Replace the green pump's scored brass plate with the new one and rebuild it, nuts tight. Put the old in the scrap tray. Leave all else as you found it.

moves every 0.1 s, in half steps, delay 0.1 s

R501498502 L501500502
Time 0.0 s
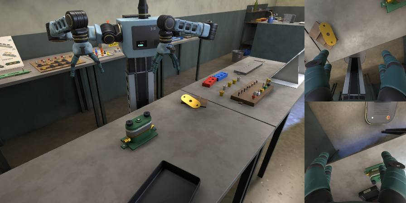C528 R425570455500600500594500535112t519434631i519566631m481566631r481434631e375535509 L518578483500600500406500465112t519566631i519434631m481434631r481566631e580539525

B502497502
B506488509
B511476518
L497500497 B517464526
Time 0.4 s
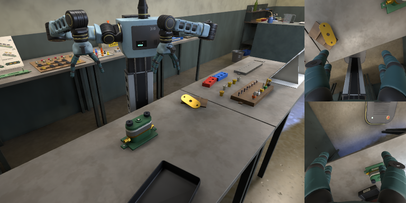C528 R426570451500600500593500538112t519434631i519566631m481566631r481434631e373535502 L518578481500600500407500462112t519566631i519434631m481434631r481566631e577539523

B522455532
B525449536
B527446539
B527446540
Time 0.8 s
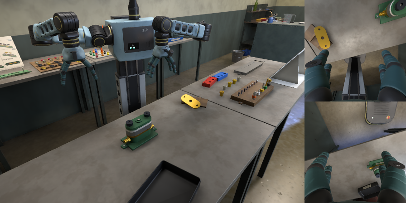C528 R423571427500600500588500547112t519434631i519566631m481566631r481434631e366535474 L511578466500600500412500453112t519566631i519434631m481434631r481566631e567539516

B526448538
B523454533
B519462527
B513472520
